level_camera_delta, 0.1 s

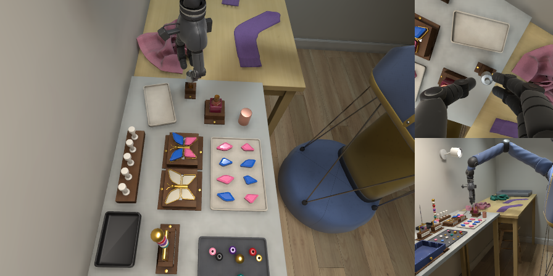R -16 526 530, -2 100 3, -36 -3 93, 32, tips 0 -27 176, 15 25 178, -15 29 178. Camera 637, 5 87 49, 100 -6 0

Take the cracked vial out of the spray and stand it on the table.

R523482476501501500492t500504500i500497500m500494500
